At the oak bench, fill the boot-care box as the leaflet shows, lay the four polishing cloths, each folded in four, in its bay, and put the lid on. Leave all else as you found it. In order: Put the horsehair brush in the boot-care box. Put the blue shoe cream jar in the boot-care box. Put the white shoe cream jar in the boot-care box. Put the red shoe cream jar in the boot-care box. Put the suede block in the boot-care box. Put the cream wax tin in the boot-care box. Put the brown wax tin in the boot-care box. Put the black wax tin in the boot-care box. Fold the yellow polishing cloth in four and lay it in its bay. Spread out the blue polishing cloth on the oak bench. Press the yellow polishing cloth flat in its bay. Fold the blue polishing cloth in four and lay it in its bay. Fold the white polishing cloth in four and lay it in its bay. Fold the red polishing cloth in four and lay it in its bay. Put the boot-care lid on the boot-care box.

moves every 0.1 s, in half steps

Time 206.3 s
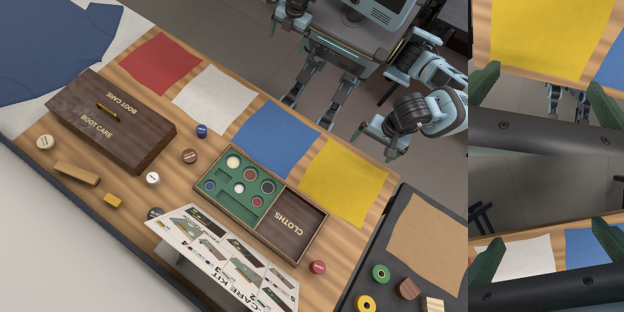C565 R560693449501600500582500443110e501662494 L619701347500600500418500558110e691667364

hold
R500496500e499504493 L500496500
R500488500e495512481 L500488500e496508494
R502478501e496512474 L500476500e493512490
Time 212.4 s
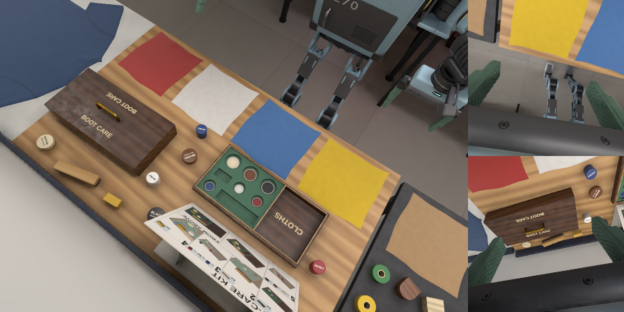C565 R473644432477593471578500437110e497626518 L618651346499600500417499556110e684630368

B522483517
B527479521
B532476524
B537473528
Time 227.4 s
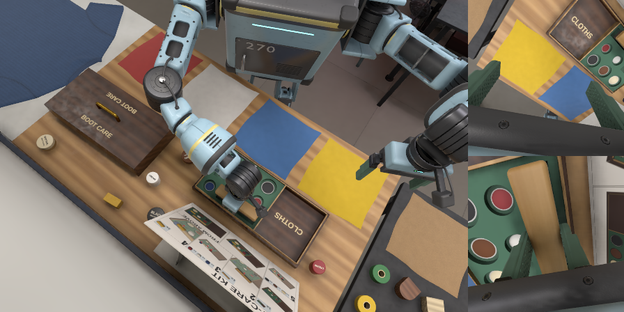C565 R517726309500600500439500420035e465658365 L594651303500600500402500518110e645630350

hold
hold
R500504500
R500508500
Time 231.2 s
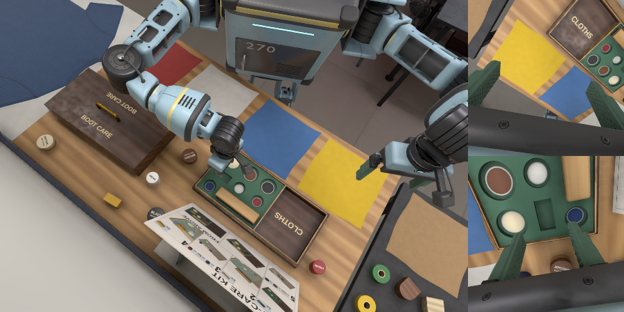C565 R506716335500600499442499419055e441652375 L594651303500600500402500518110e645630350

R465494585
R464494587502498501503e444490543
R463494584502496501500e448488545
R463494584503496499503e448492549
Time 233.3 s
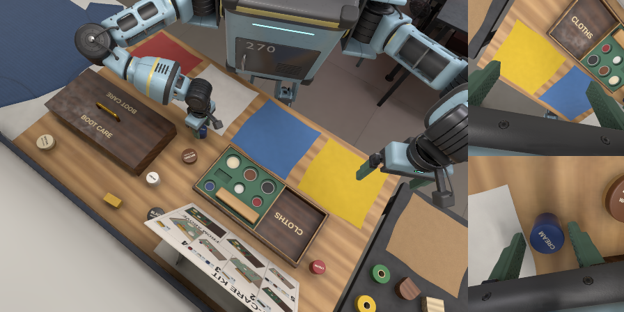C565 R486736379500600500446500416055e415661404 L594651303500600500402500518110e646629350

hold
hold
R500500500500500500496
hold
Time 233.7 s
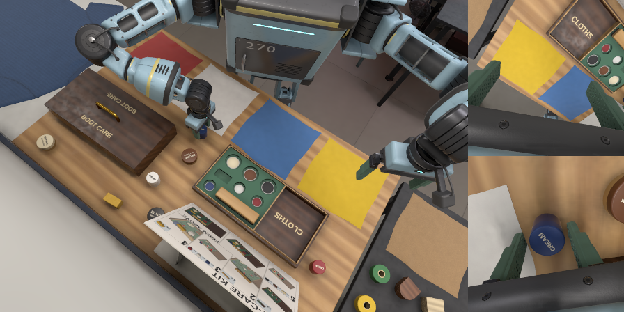C565 R486737379500600500446500416051e415661404 L594651303500600500402500518110e645629350

R500500500500500500496
hold
R500500500500500500496
hold
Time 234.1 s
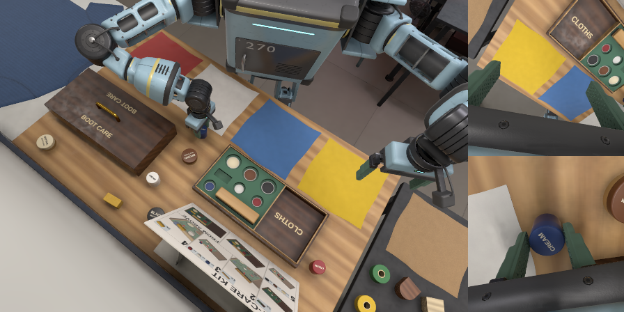C565 R486737379500600500446500416043e415661404 L594651303500600500402500518110e645629350

R500500500500500500496
hold
R500500500500500500496
hold
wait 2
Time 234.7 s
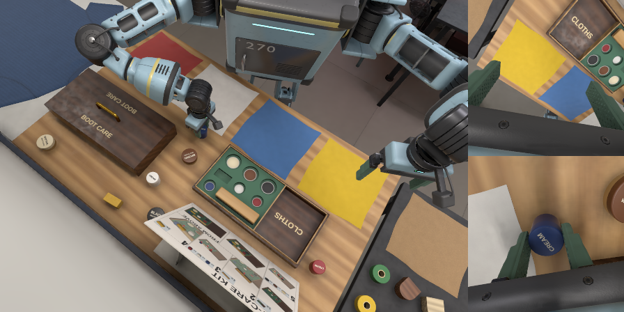C565 R486737379500600500446500416040e415661404 L594651303500600500402500518110e646629350

R500478500
R500454496
R503438479
R506438461
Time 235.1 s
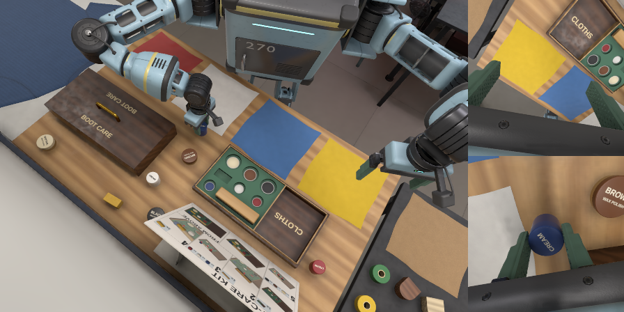C565 R486726376500600500446500416040e415657404 L594651303500600500402500518110e645629350

R512456438e520472465
R515478421e529482454
R517488411e534490452
R517492411e535496454
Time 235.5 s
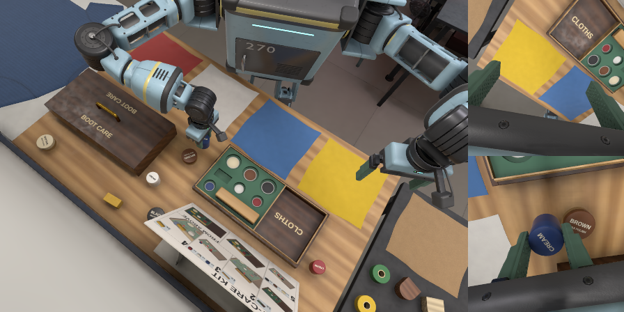C565 R489721359500600501446501416040e420653395 L594651303500600500402500518110e645630350

R517492411e539494456
R516494413
R515492411
R516496413499500502500
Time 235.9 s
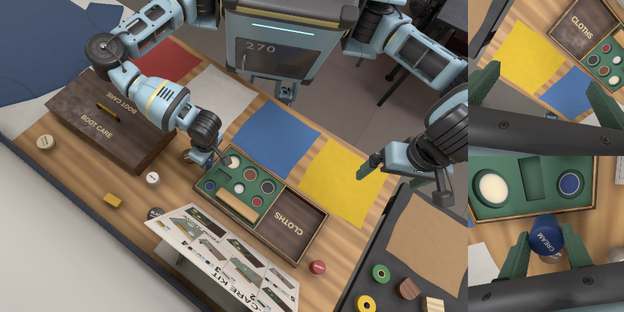C565 R493719339501600501446501416040e429652385 L594651303500600500402500518110e645629350

R516508418
R514522428
R508536456
R502540486
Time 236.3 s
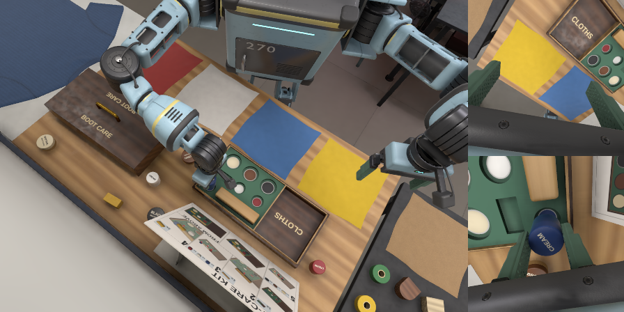C565 R495724327500600501446501416040e438655378 L594651303500600500402500518110e645629350

R497526501
R499508502
hold
hold
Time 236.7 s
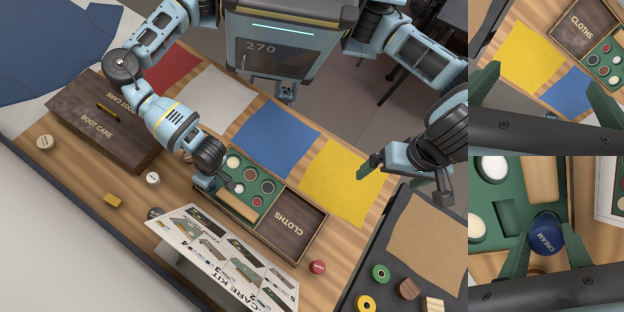C565 R495727327500600500446500416040e439657378 L594651303500600500402500518110e645629350

hold
R499504502
R499510502
R498512499
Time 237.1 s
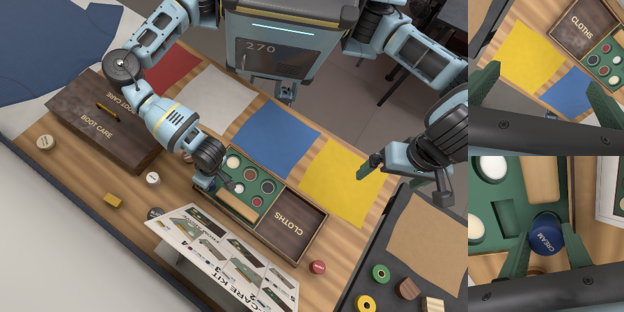C565 R495728327500600500446500416040e439657378 L594651303500600500402500518110e645629350

R500510500
R500510500
R500512500
R500512500
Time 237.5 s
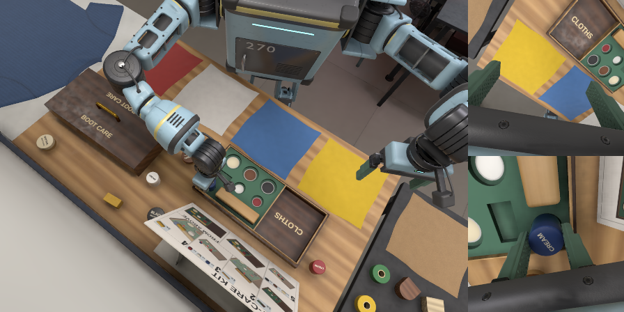C565 R495731327500600500446500416040e439659378 L594651303500600500402500518110e645630350

R499510502
R499510502
R499512502
R500500500
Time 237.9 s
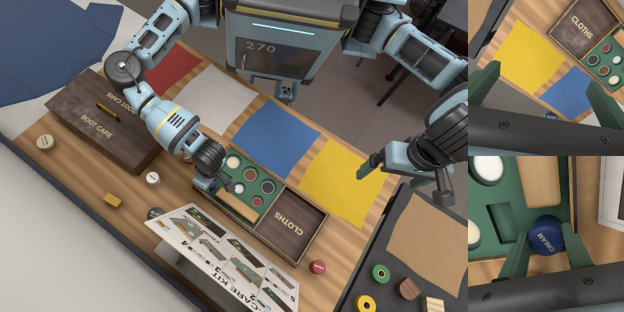C565 R495731327500600500446500416040e439659378 L594651303500600500402500518110e645629350

hold
hold
hold
hold
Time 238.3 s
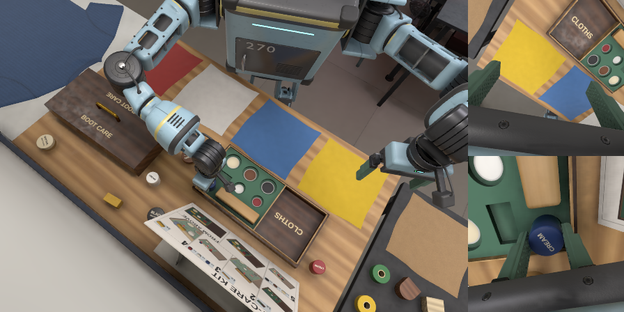C565 R495731327500600500446500416040e439659378 L594651303500600500402500518110e645630350

hold
R500500500500500500512
hold
hold
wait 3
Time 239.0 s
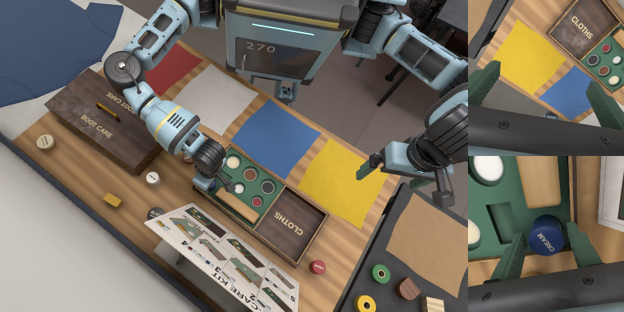C565 R495731327500600500446500416052e439659378 L594651303500600500402500518110e645629350

R500476500
R497452501
R487442501500494500500
R477446503502488501500
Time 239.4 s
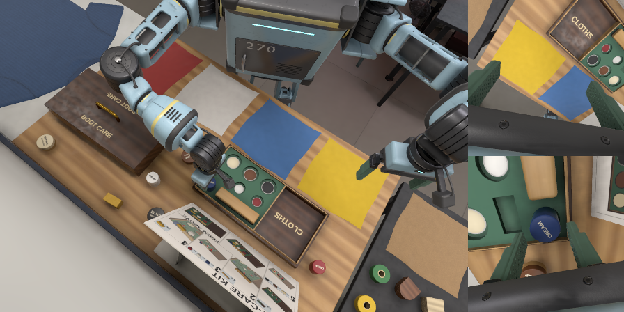C565 R494725327500600500446500416052e437655378 L594651303500600500402500518110e645629350

R474464504500480500500
R472480503500470500503
R470492504500466500500
R465494504500468500500
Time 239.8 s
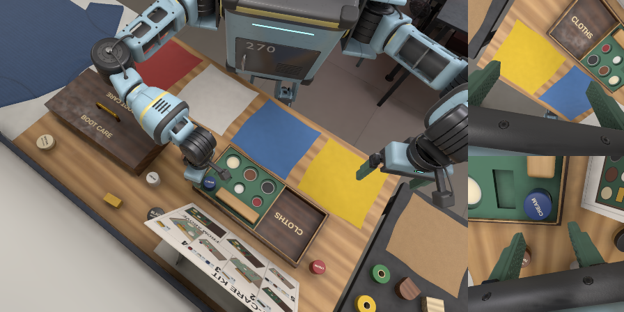C565 R487718328500600500466500406055e433652382 L594651303500600500402500518110e645630350

R463496506502468501500
R463496506502466501500
R462496507500466500500
R462496507500466500503
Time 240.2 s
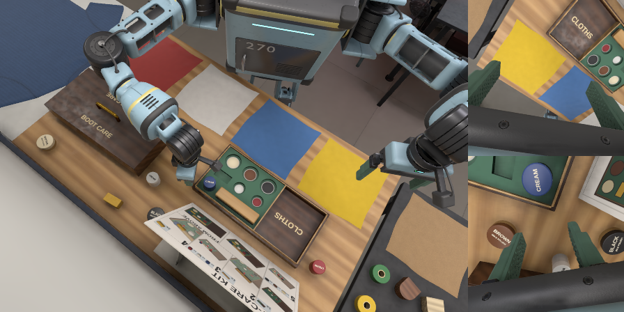C565 R479717330500600500491500400055e427652386 L594651303500600500402500518110e646630350

R463498506500468500500
R463498506500468500500
R462496507500466500500
R460496507500466500500
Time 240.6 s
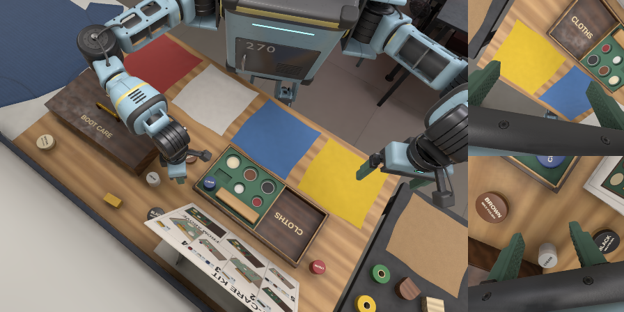C565 R471716331500600500516500401058e423651391 L594651303500600500402500518110e645630350

R463496506502468501500
R463498506502466501500
R463498506500466500503
R465500504500468500500
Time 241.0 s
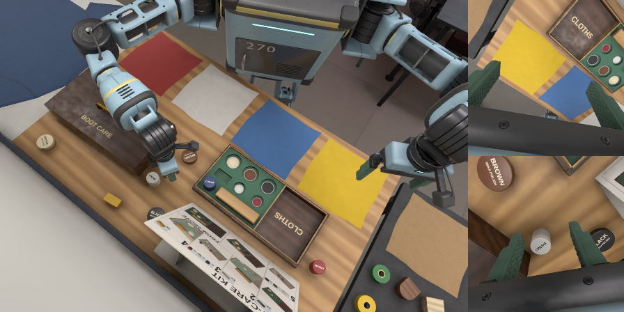C565 R462715332500600500541500409061e419651396 L594651303500600500402500518110e646630350

R465504504500466500500
R463512504500466500500e489496515
R456526500502468501500
R451536496500470500500
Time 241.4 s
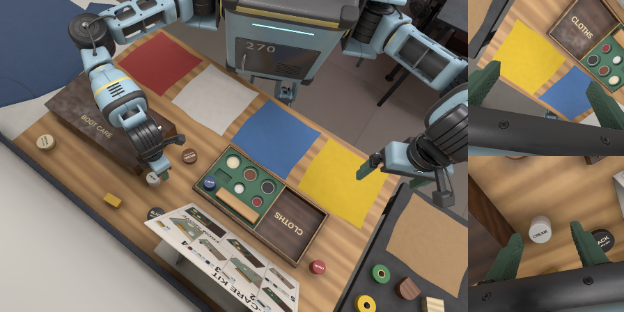C565 R454718333500600500562500422061e417650399 L594651303500600500402500518110e646629350

R458538497500474500500
R473530497500480500500
R487518499
R496506498
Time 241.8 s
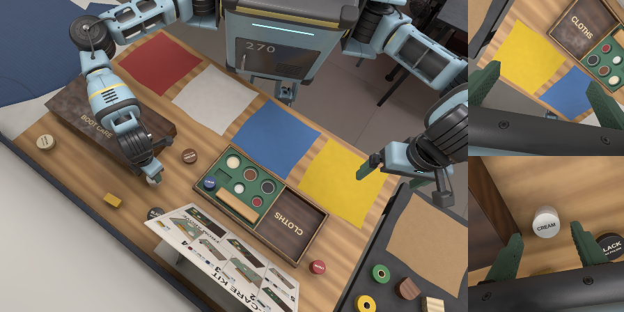C565 R447725333500600501573500432061e416653401 L594651303500600500402500518110e645630350

hold
hold
R500512500500498500497
R498528499500498500495
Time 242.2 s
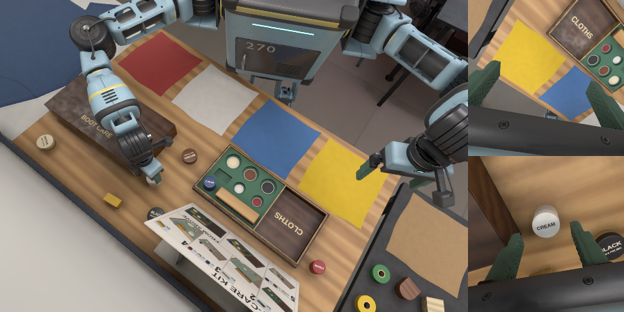C565 R447725332500600500573500432058e416654401 L594651303500600500402500518110e646629350

R498544499
R498548499
R500542500
R502530501
